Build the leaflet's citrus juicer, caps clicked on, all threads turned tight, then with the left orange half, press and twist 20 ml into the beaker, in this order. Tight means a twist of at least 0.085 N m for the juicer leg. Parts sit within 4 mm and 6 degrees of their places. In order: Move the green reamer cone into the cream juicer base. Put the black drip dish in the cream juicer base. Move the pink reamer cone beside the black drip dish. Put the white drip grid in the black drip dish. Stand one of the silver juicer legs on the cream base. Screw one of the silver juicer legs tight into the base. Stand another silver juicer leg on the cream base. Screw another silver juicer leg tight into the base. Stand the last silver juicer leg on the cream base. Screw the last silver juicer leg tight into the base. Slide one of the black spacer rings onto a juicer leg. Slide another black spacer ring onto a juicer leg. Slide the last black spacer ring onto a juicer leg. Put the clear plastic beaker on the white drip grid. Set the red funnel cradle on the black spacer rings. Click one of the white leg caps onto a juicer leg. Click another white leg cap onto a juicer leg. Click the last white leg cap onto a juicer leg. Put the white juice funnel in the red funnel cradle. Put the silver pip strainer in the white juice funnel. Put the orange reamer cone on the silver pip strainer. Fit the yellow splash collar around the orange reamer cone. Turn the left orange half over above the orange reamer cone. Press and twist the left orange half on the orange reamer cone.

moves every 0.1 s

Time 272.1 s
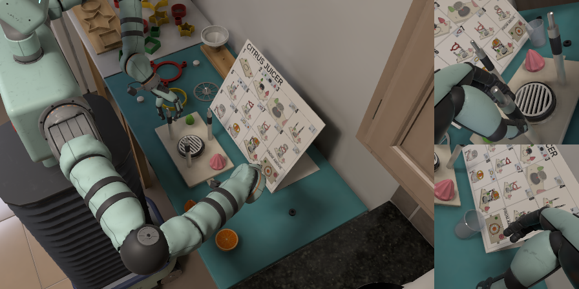C553 R518752397499600500535500594066t512500604i517578606m504578605e462687326 L456767472499593464400500503026t512480605i518441605m503442606e420682546

L498500502483493500500
L498500502483492500500
L498501503483492499500
L498501503484493498500
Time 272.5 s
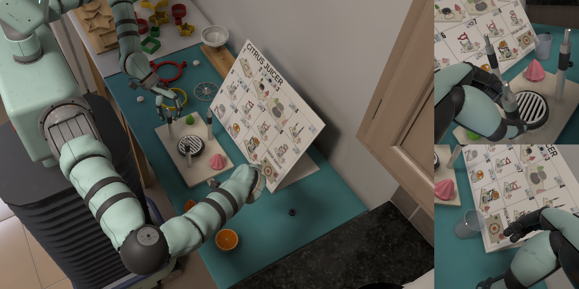C553 R518752397499600500535500594066t512500604i517578606m504578605e462687326 L456768473505581442400500492026t512480605i518441605m503442606e408694555

L498501502484493498500
L498500502483492497500e463540510
L498500502483492497500e458544507
L497501502483493496500
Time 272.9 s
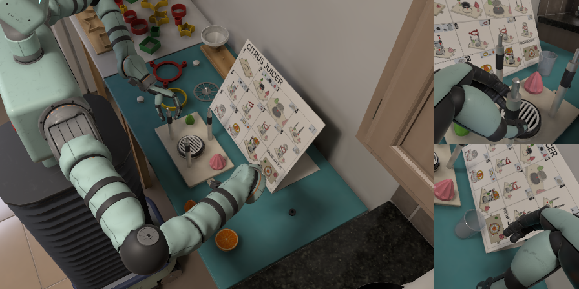C553 R518752397499600500535500594066t512500604i517578606m504578605e462687326 L456768473514564425402499481026t512480605i518441605m503442606e393710559

L497501502484492495500e455546495
L497501502484492495500
L497501501483492495500
L498502500483492495500e454546476
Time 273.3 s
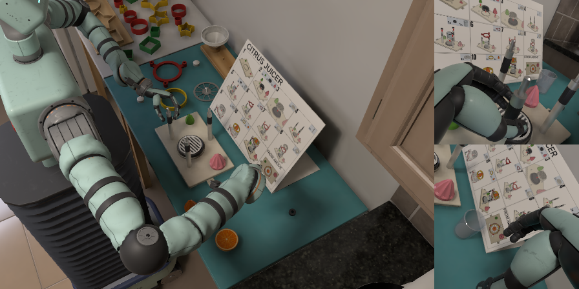C553 R517752397499600500535500594066t512500604i517578606m504578605e462687326 L456768473527543414405500470026t512480605i518441605m503442606e375728556

L498501500484492494500
L498501500486493494500
L498501500487493495500
L498500500492495496500
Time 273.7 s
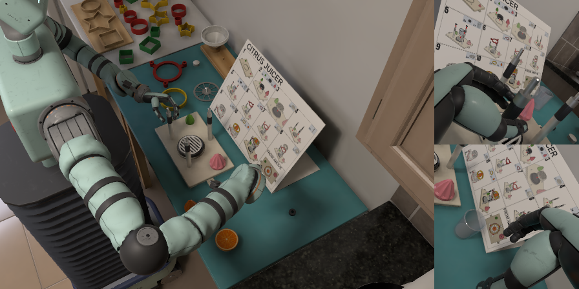C553 R517752397499600500535500594066t512500604i517578606m504578605e462687326 L455769473538524411408499461026t512480605i518441605m503442606e358744543

L499499500497498498500
L499499500
hold
Lt500497500i500503500m500503500
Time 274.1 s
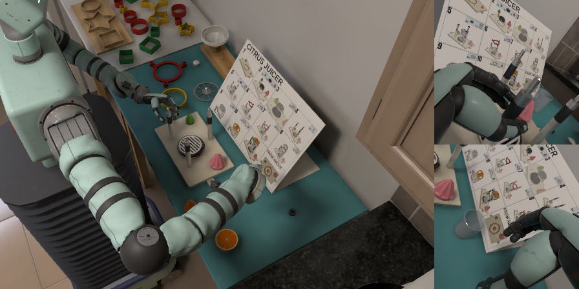C553 R518752397499600500535500594066t512500604i517578606m504578605e462687326 L455769473539522411408500460026t512480605i518441605m503442606e355746540

L499498501t501494499i500502500m500502499
L499498501500499500500t501488497i500506498m500504498
Lt500495500i500504500m500505500
Lt500502501
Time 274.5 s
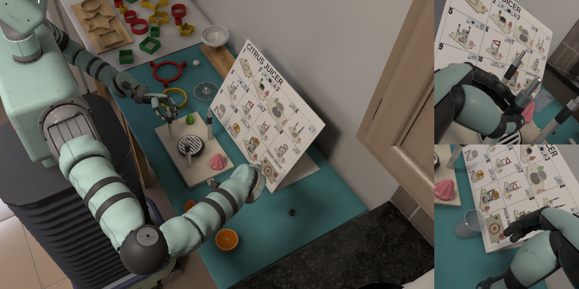C553 R517752397499600500535500594066t512500604i517578606m504578605e462687326 L455769473540522411409500459015t513474604i518447605m503447605e355746540

Lt500504501i500502501m500504501
Li500504500m500499500
Li500505500m500499500
Li500505500
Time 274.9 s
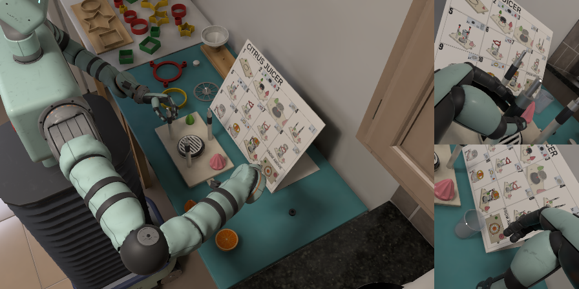C553 R518752397499600500535500594066t512500604i517578606m504578605e462687326 L456769474540522411409500459017t513477605i518449606m503447606e355746540

Lt501489497i500505498m500504498
Lt502477492i499512494m500508496
Lt503469486i499519490m500511495
L499498500500501499500i499520490
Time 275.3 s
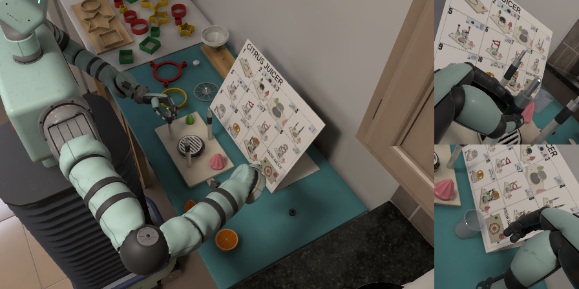C553 R518752397499600500535500594066t512500604i517578606m504578605e462687326 L456768473540522411409500459010t512472604i514450605m503449604e355746540

L500499502500506499500m501510496
L500499503500512500500
L500499503500515500500
L501499503500517500500
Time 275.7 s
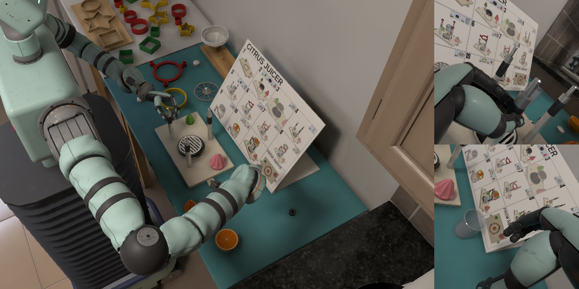C553 R518752397499600500535500594066t512500604i517578606m504578605e462687326 L456768473523522405403501476010t513473604i515451604m503450604e361742545

L501499503501518500500
L500498504501518501500
L501498504500517501500t503470485i502518492m500507497
L501498504500517500500
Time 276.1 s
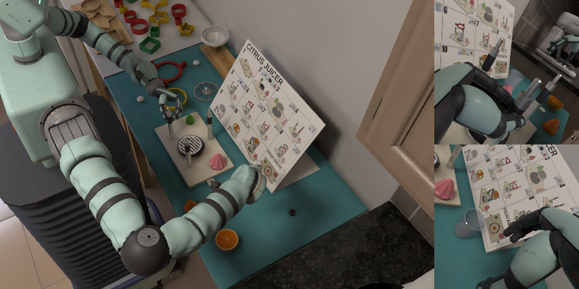C553 R518752397499600500535500594066t512500604i517578606m504578605e462687326 L456768473498523403400500502010t513474604i516451604m503451603e373735550

L501498505500518500500
L502498505500518500500
L502498504500518500500
L502497503500517500500
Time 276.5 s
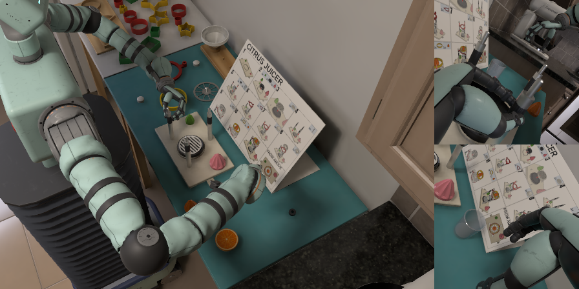C553 R518752397499600500535500594066t512500604i517578606m504578605e462687326 L457768474473522406404501528009t513472604i517450605m503451604e385731551

L503497503501516500500t502472486
L502497502501515500500
L501497500500509500500t502476489i500520491m501509497
Lt504486494i500514494m501504500
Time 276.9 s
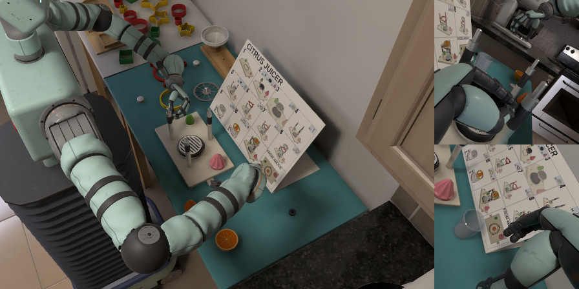C553 R518752398499600500535500594066t512500604i517578606m504578605e462687326 L458768476458522412410500543000t512458599i517455603m503456602e394727549

L496498498500501500500t502497500i500509497m501502501
Lt502501501i500505498m500499500
Lt501508505i500496501m500497502
Lt501515505i501494501m500493502
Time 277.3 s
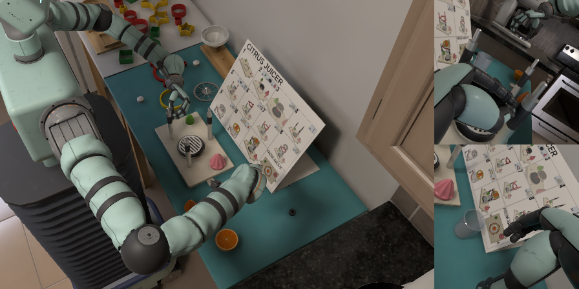C553 R518752398499600500535500594066t512500604i517578606m504578605e462686326 L458768476458523412410500543000t512458600i517451605m504453604e395727549

Lt501523505i501490501m500490501
Lt501529505i500491500m500491500
Lt502532505m500493500
Lt501518502
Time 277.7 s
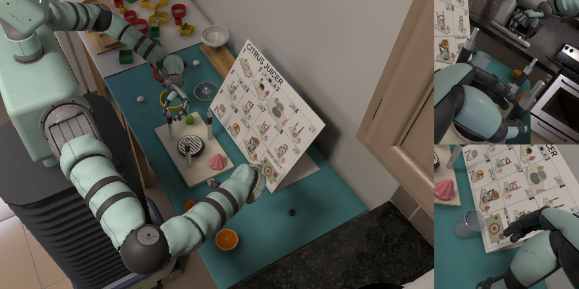C553 R517752397499600500535500594066t512500604i517578606m504578605e462686326 L457768475458523412410500543031t513485605i518442605m504443605e395727549

L499499500t500501500
L500499500500499500500t499494499
L499500499500494500500t499493500
L496500498500488500500
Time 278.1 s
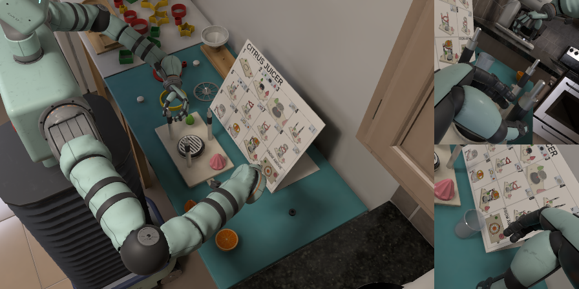C553 R518752397499600500535500594066t512500604i517578606m504578605e462687326 L457768474463523410407500538027t513481604i518441605m504442605e393728549

L494499498500484499500t500498500
L493499498500483499500
L494499498500483500500
L496499498499483500500
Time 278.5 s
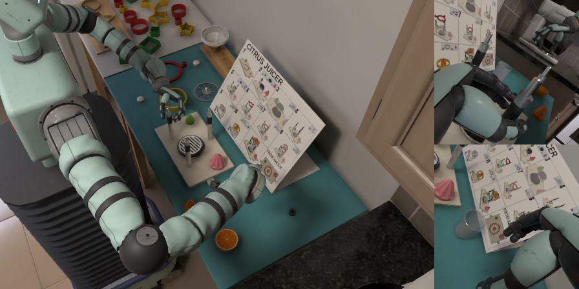C553 R517752397499600500535500594066t512500604i517578606m504578605e462687326 L456768473487523404401500513026t513480604i518441605m504442605e381732551

L497499499499483500500
L497499500500483500500
L496499500500483500500
L496499500499483500500
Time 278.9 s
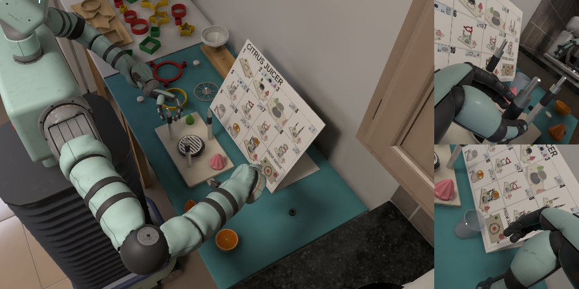C553 R518752397499600500535500594066t512500604i517578606m504578605e462687326 L456769473512523403401500487026t513480604i518441605m504442605e370737550

L496499500499483499500
L496499499500483499500
L497499499500484500500
L498498499500486500500
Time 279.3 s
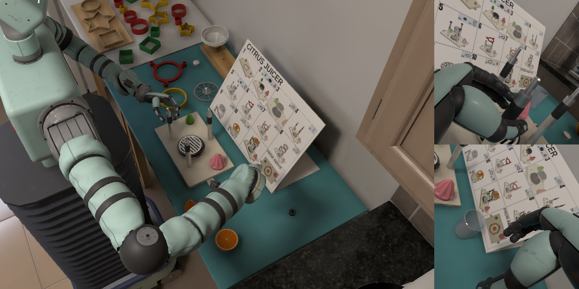C553 R517752397499600500535500594066t512500604i517578606m504578605e462687326 L456769473535523409407500464026t513480604i518441605m504442605e358744543

L498498500500491499500
hold
L499499500
hold
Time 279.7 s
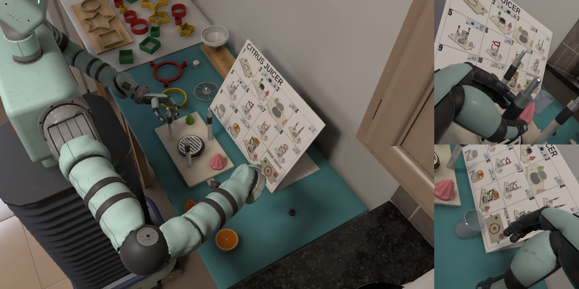C553 R518752397499600500535500594066t512500604i517578606m504578605e462687326 L456769473540523411409501459026t513480604i518441605m504442605e355747539

Lt500498500i500502500m500502500
L498499500499501501500t500496500m500501500
L498499499t501488497i500507498m500504499
Lt500497500i500503500m500504500
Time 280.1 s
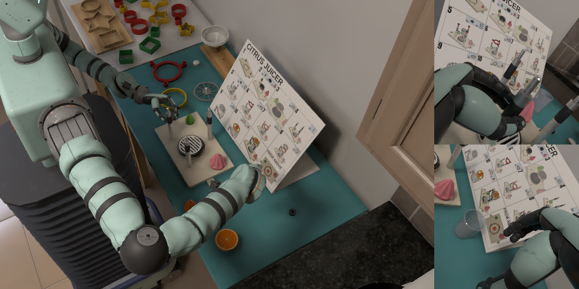C553 R518752397499600500535500594066t512500604i517578606m504578605e462687326 L456769473539522411409499459016t513473603i517446604m504444605e355747539

Lt500498501i500503501m500504501
Lt500505501m500504501
Li500504500m500505500
Lt500503500i500506500m500501500
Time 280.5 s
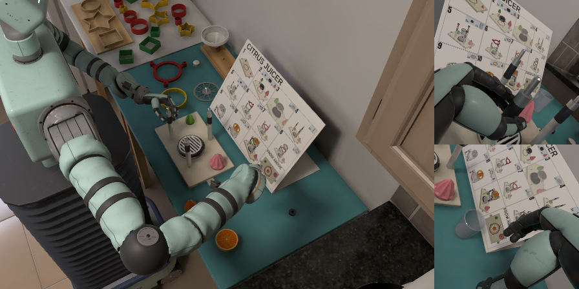C553 R518752397499600500535500594066t512500604i517578606m504578605e462687326 L456769473539522411409499459017t513477604i517448605m504448606e355747539

Lm500500499
Lt500492498i500504498m500504498
Lt502480494i499511495m500508497
Lt503471488i499518491m500511495
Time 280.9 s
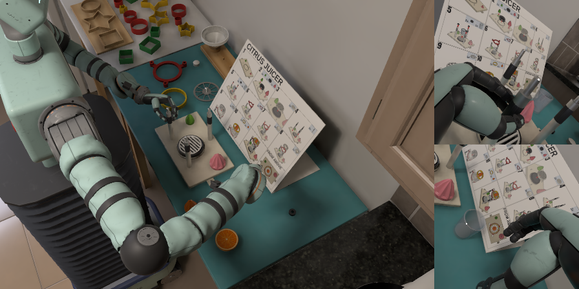C553 R518752397499600500535500594066t512500604i517578606m504578605e462687326 L456769473539522411409499459010t513473603i517451605m504449605e355747539

L498499500500501500500t503473488i499519491m500512495
L499499502500506500500t503473488i499519491m501513495
L499498503500512499500i499519491
L500498503500516499500
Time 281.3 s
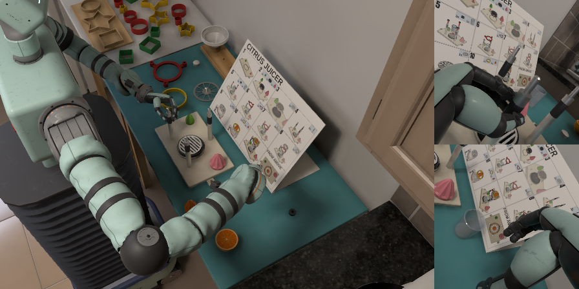C553 R518752397499600500535500594066t512500604i517578606m504578605e462687326 L456769473529522407404500471009t514472604i519452605m505450605e359744543

L500498503500517500500
L500498503500517500500
L500498504500518500500t502472486m499511495e526483513
L500498504500518500500
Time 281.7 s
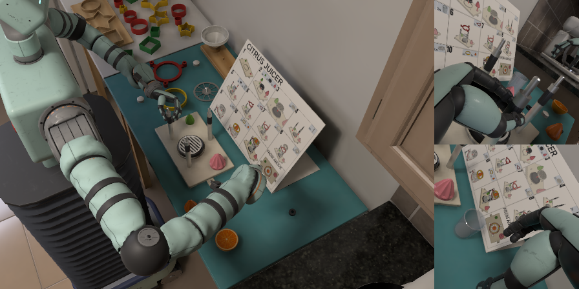C553 R518752397499600500535500594066t512500604i517578606m504578605e462687326 L456769473504522403400500496008t514473604i517452604m503451605e370737549

L500498505500518500500
L500498506500518500500
L501498506500518501500
L502498506501518500500
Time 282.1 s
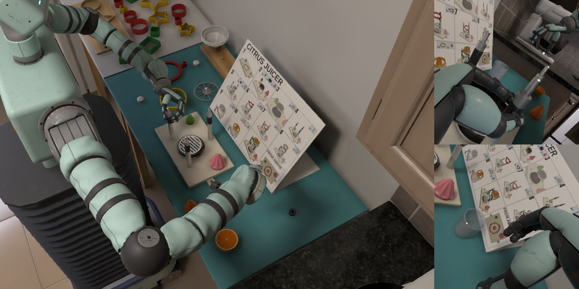C553 R518752397499600500535500594066t512500604i517578606m504578605e462687326 L456769473479522405402500522009t513473604i517452604m503451605e382732551

L502498507501517500500i499517492
L502497507500516500500
L502497508500515500500
L502497509
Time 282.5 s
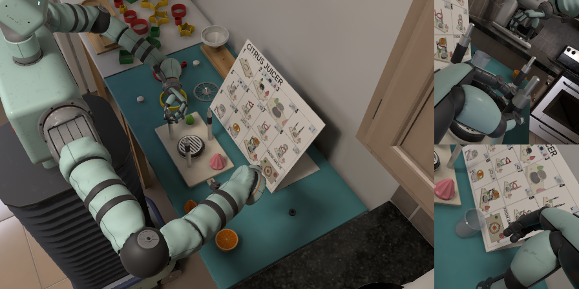C553 R518752397499600500535500594066t512500604i517578606m504578605e462687326 L456769472459522412410500543007t514472604i523454604m503452605e393729549

L502497509500503500500
hold
Lt503472486i494514493
Lt502479492i494511495m501508497
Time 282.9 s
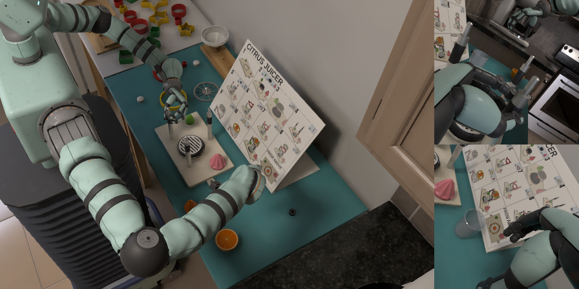C553 R517752397499600500535500594066t512500604i517578606m504578605e462687326 L456769472458522412410500544007t514472604i523454604m503451605e395728548

Lt500492498i498504499m500503499
L502497510t500501500i501500500m500500499
Lt500501499i503500499m500499499
Lt500501500i501501499m500500499
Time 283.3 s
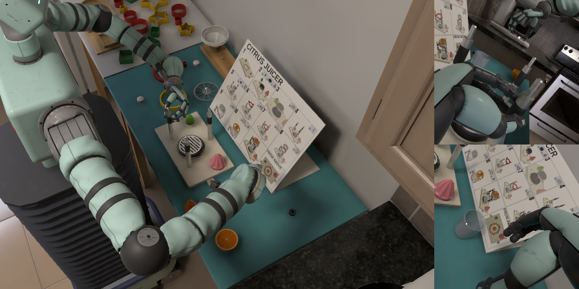C553 R518752398499600500535500594066t512500604i517578606m504578605e462687326 L457768474458522412410500544013t514475604i524449605m502449605e395728548

Lt500502500i500501499m500499500
Lt500505500i499497499m500495500
Lt499506500i497492499m501492500
Li495490500m501493500
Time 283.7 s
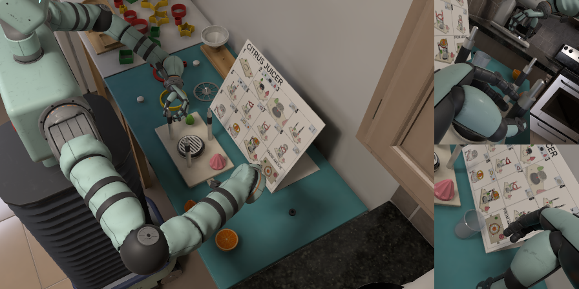C553 R518752397499600500535500594066t512500604i517578606m504578605e462687326 L457768475458522412410500544023t513479604i522444604m503443605e395727549

Li496494500
R500500501t500504500i500498500m500497500 L499498500501500500500i497498501
R506505501500502500500t500510500i500493500m500491500 L498496499506498498500
R514512502500505499500t500513500i500489500m500488500 L497494498512496495500
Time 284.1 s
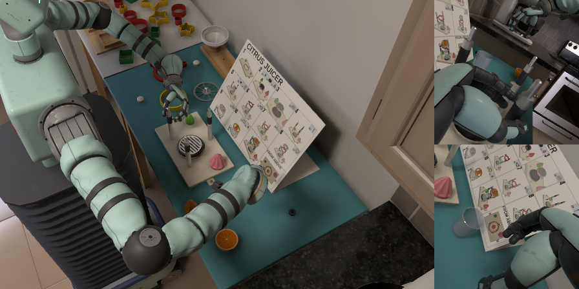C553 R520754398499600500537500593054t513506604i517573606m504572605e463689326 L457768474460529413409499542028t513481604i519440605m503441605e395726550

R522520503500507499500t500513500i500489500m500488500 L496493497515495493500i499501500
R528526504500508500500t500504500i500490500m500495500 L496492497516495493500
R532529505500509500500t500503500i500495500m500495500 L497491498516495494500
R533530505499510499500t500503500i500497500 L498491498516495494500
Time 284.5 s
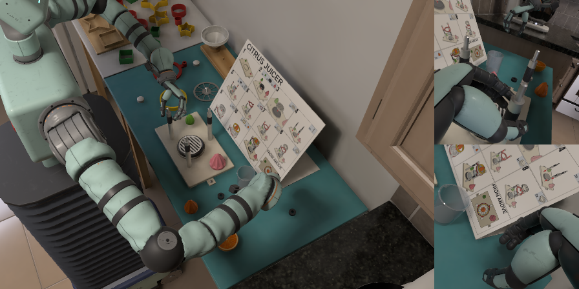C553 R533767399498600501548500587036t513514604i517563606m504563605e468702333 L456766473470552420406499534028t513481604i518440605m503441605e394715556

R533531505499510498500t500501500i500497500m500499500 L498491498516495494500
R533530505500510498500t501510498i500492498m500497499 L498490498516495494500
R532529504500510499500t500501500i500499500m500499500 L498490498516495495500
R529528504499510499500i501502500 L498491498516495495500e539437482
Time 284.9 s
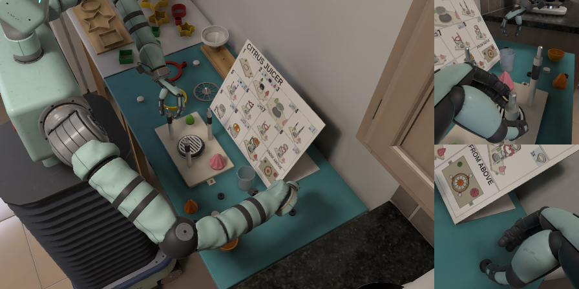C553 R547781401498600501561501580028t513519604i517559605m504561605e474715344 L456763472482572433404500526028t513481604i518441605m503441605e405692557

R522523503499507498500 L498492499517494496500e536441475
R514516502499505498500i500502500 L498492499518494496500e533446469
R506508501 L498492498518495496500e529454466
L498492498518495497500e524463464
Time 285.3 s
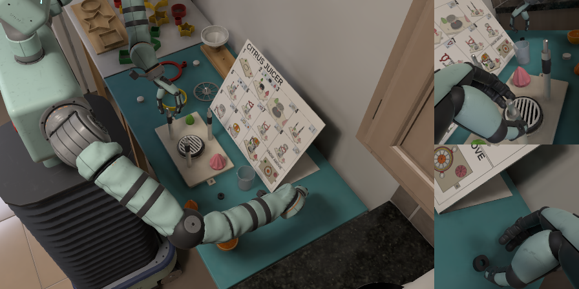C553 R553788402499600500565501576032t513517604i518561605m504561605e477721352 L456761473492588453402500517028t513481604i518441605m503441605e419670545

R499498500 L497492498518495498500e520468465
L498492497518495498500e518472464
L499493496517495498500e517477461
L499494496517495498500e515481461
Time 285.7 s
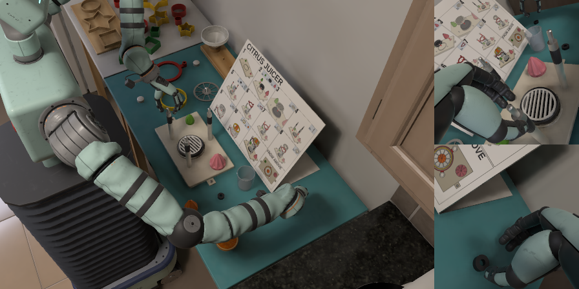C553 R553787402500600500565500576032t513517604i517561605m504561605e477721353 L456758473497597477400500509028t513481604i518441605m503441605e427657530

L498493496518495498500e513483461
L498492497517495499500e509485466
L497486502512497500500e500486484
L496483511507499500500e492488506
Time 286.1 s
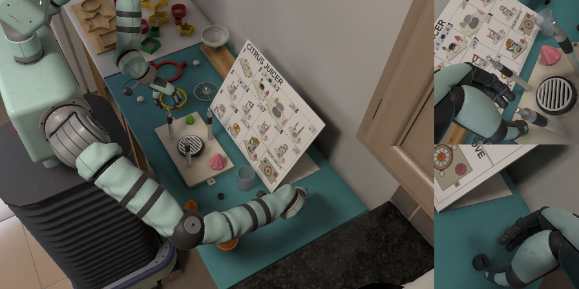C553 R553788402500600500565500576032t513517604i517561605m504561605e477721353 L456754474499600498400499503028t513481604i518441605m503441605e429650518

L495490528503502499500e483503539
L493502544501505500500e475516557
L492508552500506500500e469514554
L492508552500505500500e467508544
